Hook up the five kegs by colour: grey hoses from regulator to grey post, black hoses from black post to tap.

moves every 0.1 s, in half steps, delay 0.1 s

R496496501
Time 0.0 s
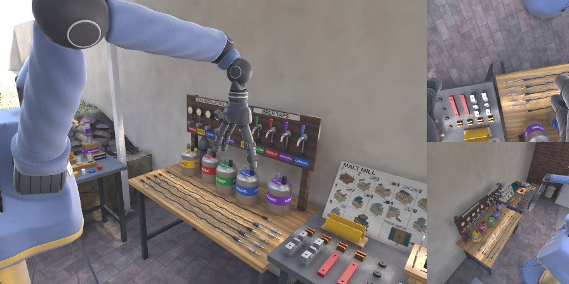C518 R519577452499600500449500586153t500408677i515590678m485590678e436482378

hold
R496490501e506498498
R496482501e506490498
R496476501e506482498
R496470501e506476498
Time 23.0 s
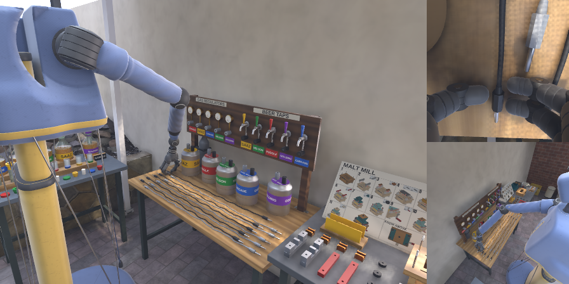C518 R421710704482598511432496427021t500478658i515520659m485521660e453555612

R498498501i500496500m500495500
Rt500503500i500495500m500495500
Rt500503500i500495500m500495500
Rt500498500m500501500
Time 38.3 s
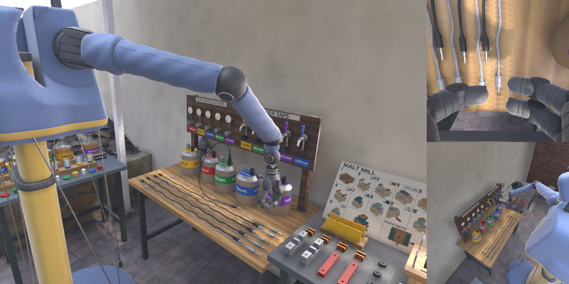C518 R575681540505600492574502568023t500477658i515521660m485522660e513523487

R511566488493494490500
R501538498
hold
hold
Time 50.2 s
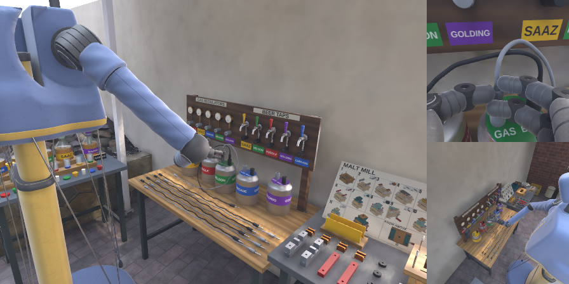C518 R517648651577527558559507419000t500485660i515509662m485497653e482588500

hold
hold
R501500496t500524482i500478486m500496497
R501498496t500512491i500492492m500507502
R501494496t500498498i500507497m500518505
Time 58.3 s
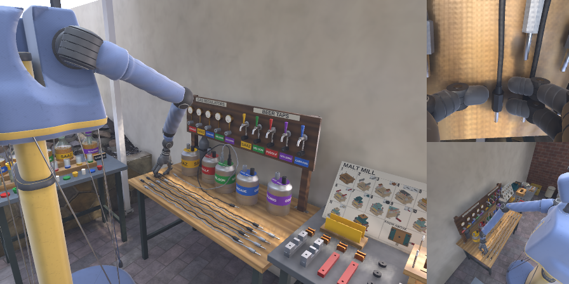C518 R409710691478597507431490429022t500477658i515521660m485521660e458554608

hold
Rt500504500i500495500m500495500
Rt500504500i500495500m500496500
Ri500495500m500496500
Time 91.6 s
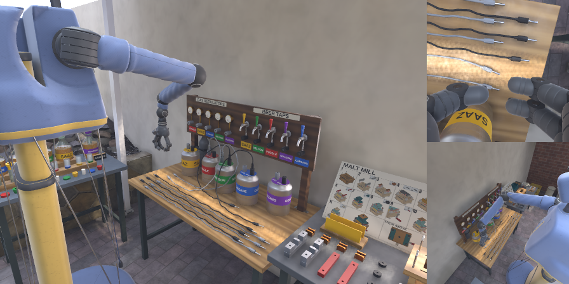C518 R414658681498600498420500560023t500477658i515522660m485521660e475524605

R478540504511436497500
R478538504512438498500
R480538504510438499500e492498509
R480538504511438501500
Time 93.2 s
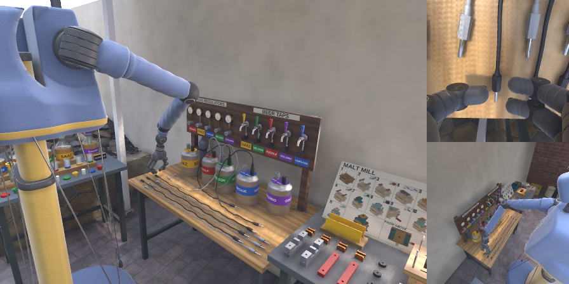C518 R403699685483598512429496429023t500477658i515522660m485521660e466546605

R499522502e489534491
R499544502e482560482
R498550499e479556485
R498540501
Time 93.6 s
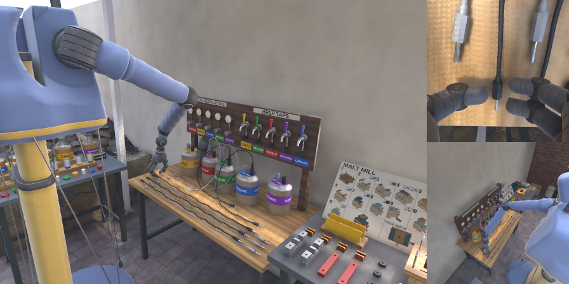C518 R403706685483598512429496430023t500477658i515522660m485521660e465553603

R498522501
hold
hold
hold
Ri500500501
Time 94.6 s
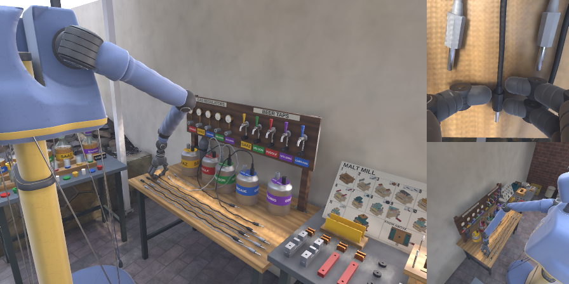C518 R403710685483598512429496430014t500481658i515517660m485517660e462557602

Rt500503500i500496500m500495500
Rt500498500i500496500m500501500
Ri500496501
Ri500495501
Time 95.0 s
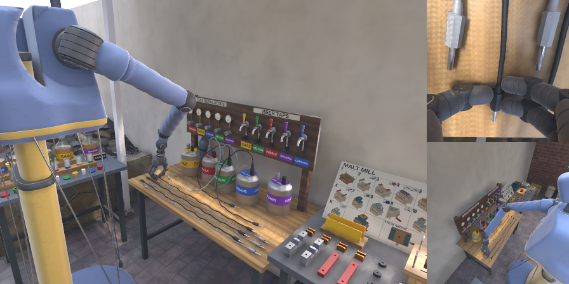C518 R403710685483598512429496430010t500482659i515513660m485514660e462557602

Ri500495500
Ri500495500
Ri500498500
Rt500510495i500494496m500493496
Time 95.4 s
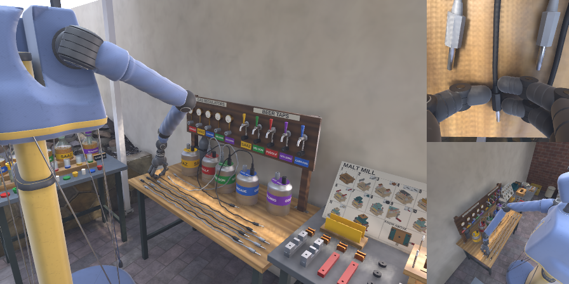C518 R403710686483598512429496430010t500480659i515508660m485516660e462557602

Rt500519490i500488492m500486492
Rt500524485i500482488m500481489
Rt500523485
R498500499t500523485i500481488m500481490
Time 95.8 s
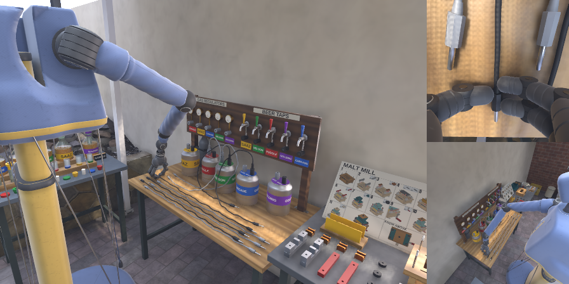C518 R403710686483598512429496430006t500483658i515508660m485514659e462557602

Rt500523484m500480490
Ri500481488
Rt500524483i500480487m500480489
hold
R498494501
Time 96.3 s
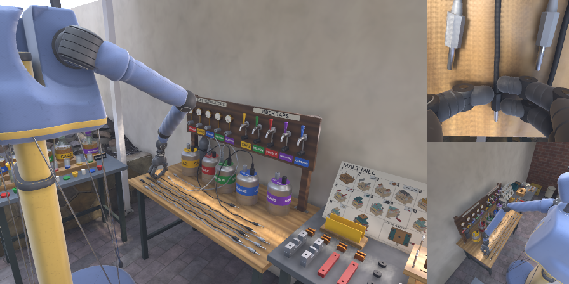C518 R403709685483598512429496430006t500483659i515508660m485514660e462557602

R498462501
R498424501499504498500
R508404493499520498500
R518406482500538500500e557460466
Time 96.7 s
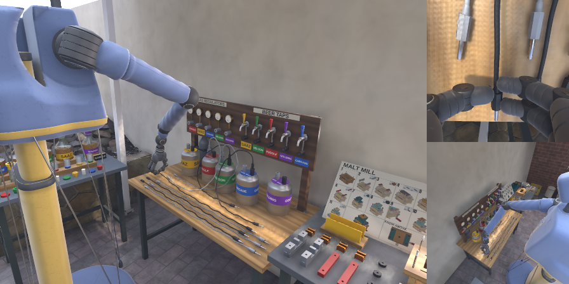C518 R403699685484598513427497432006t500484659i515508660m485514660e466552602

R525430478500552500500e549484456
R527454477500560500500e538504453
R528466475500564500500e530512455
R529466477500564500500e525512459
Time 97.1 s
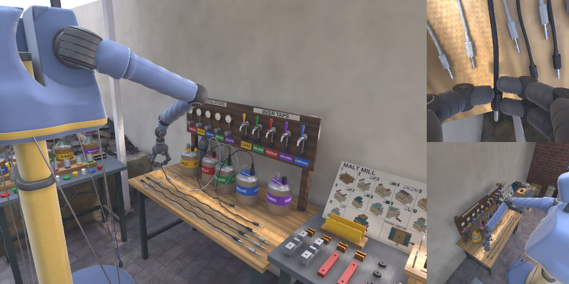C518 R409685681491598519406497467006t500484659i515508660m485514660e477547592

R529466477499564498500e521512465
R527466477499564498500e514512471
R526466475499564498500e511512476
R527466477499564498500e509510481
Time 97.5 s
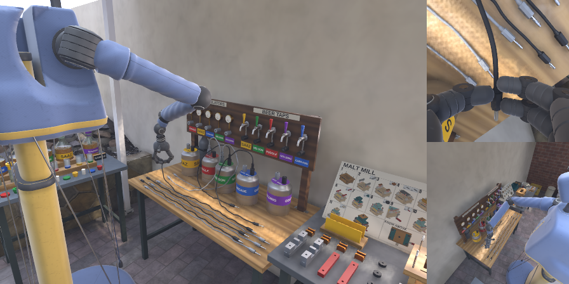C518 R416677676501598521401498516006t500484659i515508660m485514660e483550584

R527466477499564498500e506508486
R527464479499562498500e502506491
R527464479499562498500e499504498
R527464479498564499500e502480514
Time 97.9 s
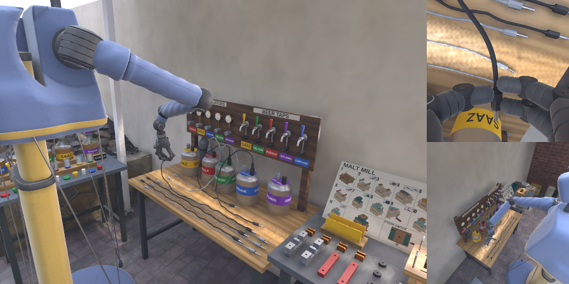C518 R423669670511598518420498560006t500484659i515508660m485514660e484552580

R527466477498564499500e505440536
R527464479498564499500e507410550
R528464481498564501500e503400553
R530464481498564501500e501404546
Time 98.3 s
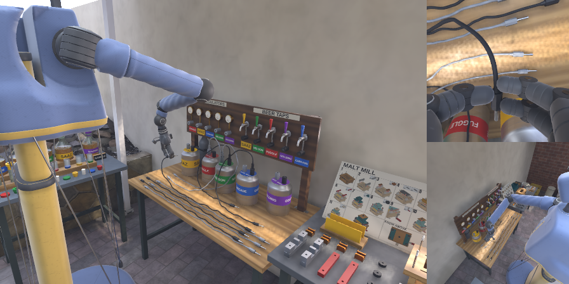C518 R430662665519598510458498591005t500484659i515508660m485514660e486541586

R529462479498564501500e504438522
R530462476497564505500e511476495
R532464476497562511500e525498465
R535460477500562515500e536496447
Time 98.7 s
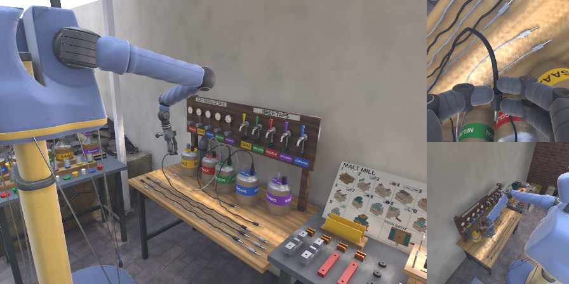C518 R437654660519598500506499600005t500484659i515508660m485514660e488527589

R534462475504560520500
R534462475507558525500
R534464475513554529500
R534464475517552530500
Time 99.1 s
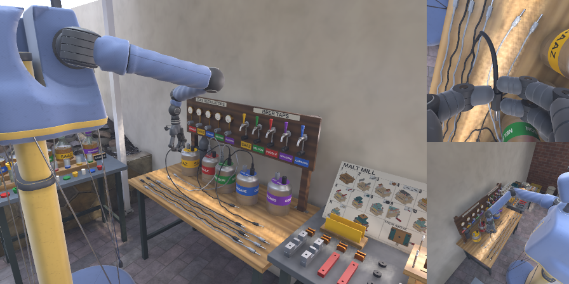C518 R445646655502600499550500587005t500484659i515508660m485514660e498527573

R532466474523550529500e549520352
R530466474527548527500
R530468474529546527500
R530468474532546524500
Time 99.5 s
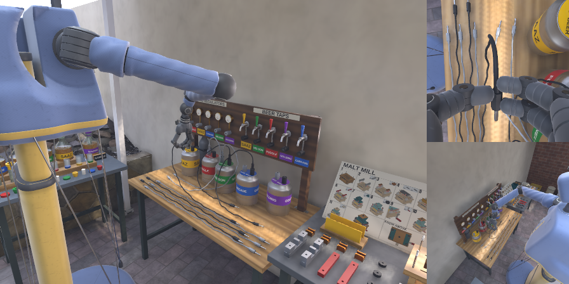C518 R452639650484597519579501562005t500484659i515508660m485514660e509531542

R530472476535548521500
R530474481539550518500e493538331
R531478486539548513500
R533482492541548511500
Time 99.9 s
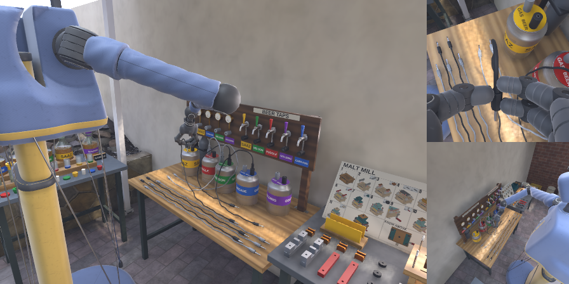C518 R460633646484585549596502529005t500484659i515508660m485514660e510538507

R534488500543550506500
R533492507544550501500
R533496511541546498500e454566424
R531500514538544495500e453570449
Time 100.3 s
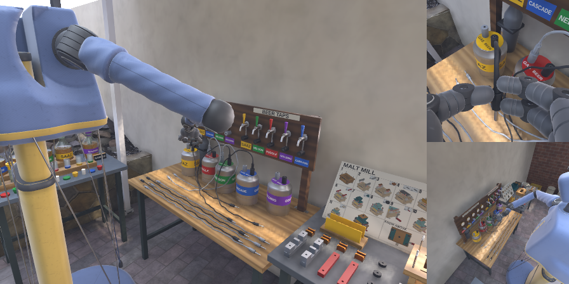C518 R468630647504566575600503493005t500484659i515508660m485514660e503550481

R530502516535542492500e450580471
R528504517532540488500
R526504517529538487500
R535508527531538484500
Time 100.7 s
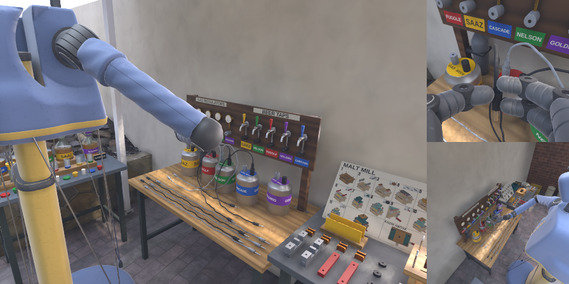C518 R477629651530547583593503464005t500484659i515508660m485514660e494565476

R551512543530540483500e437610569
R563518558526540482500e441600595
R574522574518530484500e459570600
R576520578509518489500e480536587
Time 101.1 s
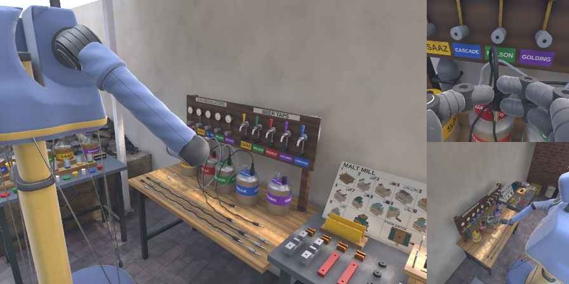C518 R491632662556526579581503442005t500484659i515508660m485514660e482586489

R564516566505508494500e495516566
R542510548e501504546
R518504524
R500498508
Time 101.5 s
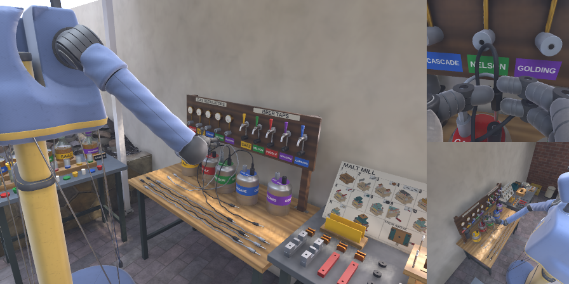C518 R504635674561521577578503437005t500484659i515508660m485514660e480590503

hold
hold
hold
hold
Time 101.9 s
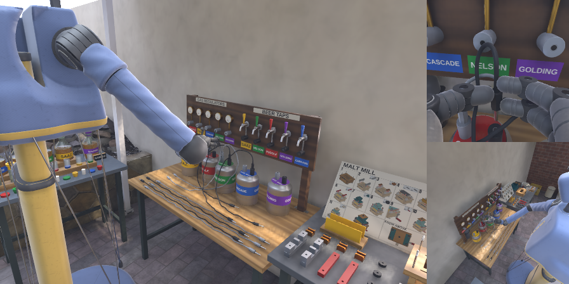C518 R504635675561522577578503437005t500484659i515508660m485514660e480590504

R496500501
hold
R498498501
hold
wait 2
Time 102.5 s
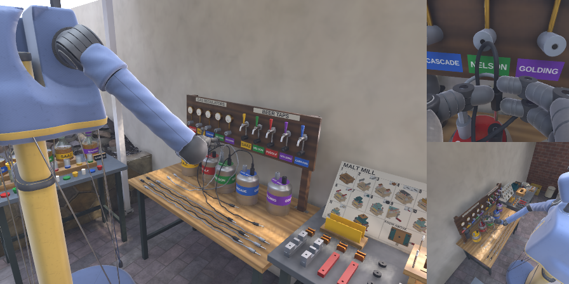C518 R504635675561522577578503437005t500484659i515508660m485514660e480591504

R496514499
R496528499501502502500
R496524499
R496512499
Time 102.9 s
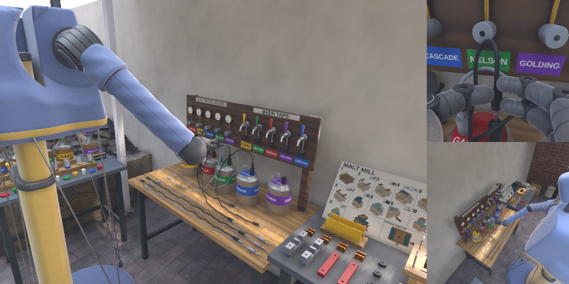C518 R504639674561522576578503437005t500484659i515508660m485514660e478592504

R498510501e503498503
R498510501
hold
hold
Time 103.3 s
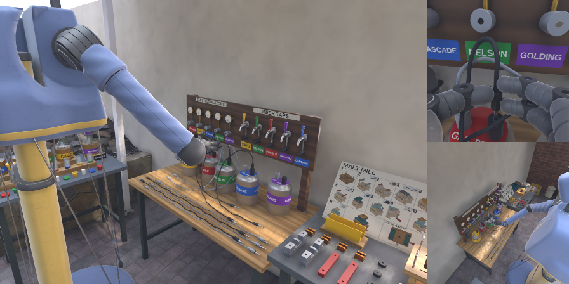C518 R504642674561522576577504437005t500484659i515508660m485514660e478593505

hold
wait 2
R496496501
hold
hold
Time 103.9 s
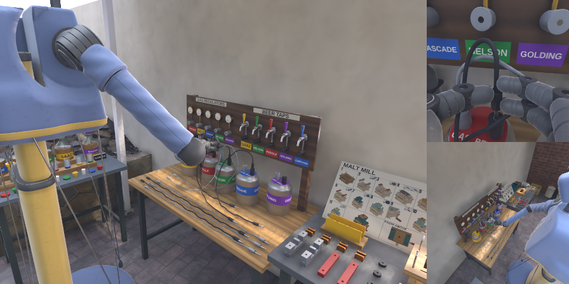C518 R504642674561522576577504437005t500484659i515508660m485514660e478593505

hold
R496506499
R496514499
R496518499
R496524499
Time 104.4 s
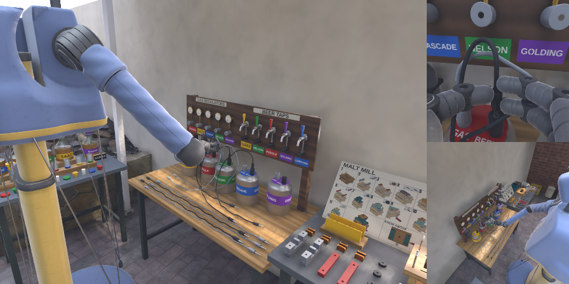C518 R504644674561522576577504437005t500484659i515508660m485514660e477594505

R498528501i500480487m500479488
R496526499
R496528499e497502503
R498520499
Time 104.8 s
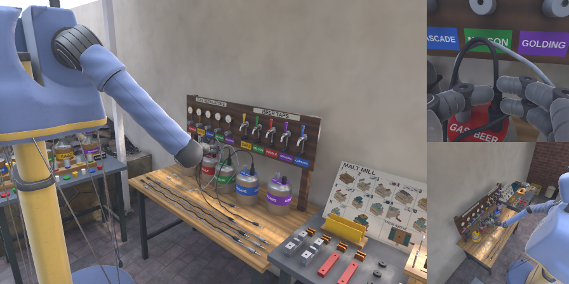C518 R504648674561522576577504437005t500484659i515508660m485514660e475595506

R496514499
hold
R496506499
R496500499
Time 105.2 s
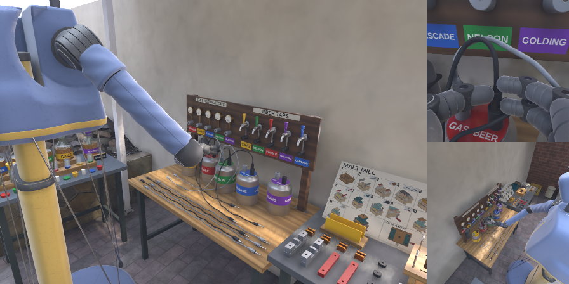C518 R504648674561522576577504437005t500483659i515508660m485514660e475595506

hold
hold
R496498499t500522485i500483489m500481489
R496496499t500512492i500495494m500491494
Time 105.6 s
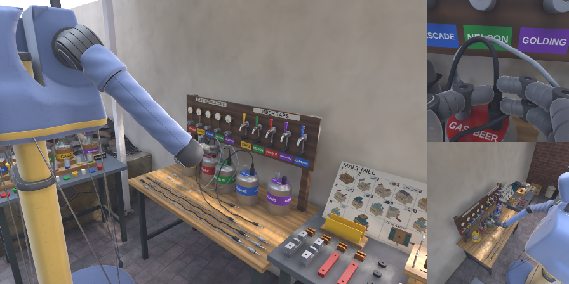C518 R504648674561522576577504437005t500483659i515508660m485514660e475595506

R496492499t500498499i500509499m500503499
R496488501t500493501i500514500m500508500
R498480501t500492501i500514501m500508500
R498476499t500493500i500509501m500508500
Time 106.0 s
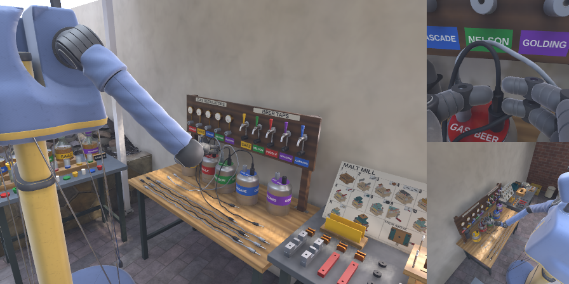C518 R503647674561522576577503437015t500480659i515517659m485518660e476595506

R498472499t500498499m500506500e513486496
R498470501
R498480501
Rm500501500
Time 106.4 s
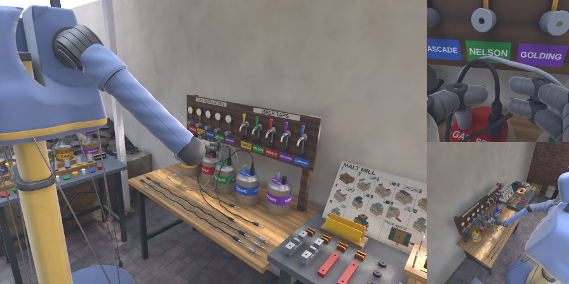C518 R503641674561522576577504437025t500476659i515522660m485524660e478593505

R498496501m500499500
Ri500499500
Rm500498500
hold
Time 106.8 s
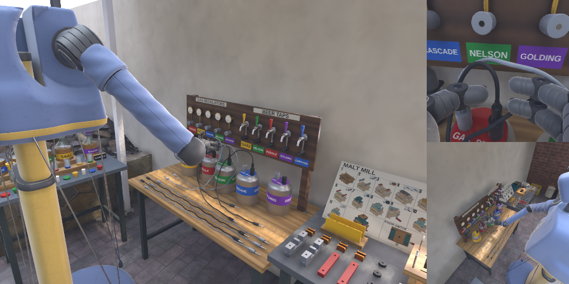C518 R504641674561522576577504437024t500477659i515522660m485524660e478593505

Rm500498500
hold
hold
hold
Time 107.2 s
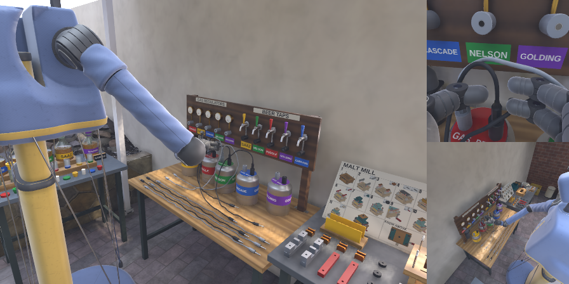C518 R504641674561522576577504437023t500477659i515521660m485522660e478593505

hold
hold
Ri500501501
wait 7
Ri500499500
hold
hold
hold
Ri500500499
Ri500501499
hold
hold
hold
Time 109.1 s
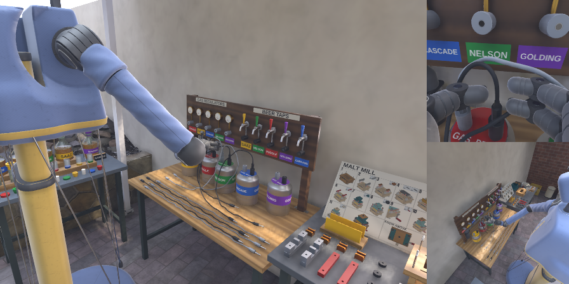C518 R504641674561522576577503437023t500477659i515522660m485522660e478593505

hold
Ri500501501
hold
hold
hold
hold
hold
hold
hold
hold
hold
Ri500499500
hold
hold
hold
hold
Ri500501500
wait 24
Ri500501501
hold
hold
Ri500501500
hold
hold
R483496484
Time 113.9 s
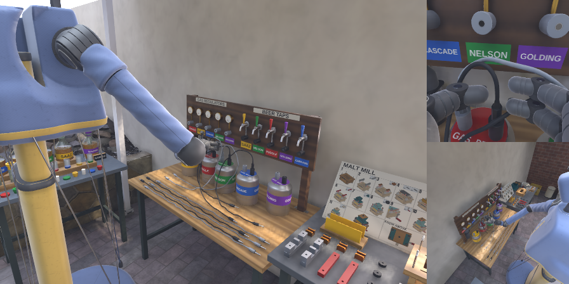C518 R504641674561522576577503437023t500477659i515522661m485522660e478593505

R460494458e497502463
R444494433498498501500i500500499e496500445
R434494420e494496433
R431492408495492504500i500499500e502480416
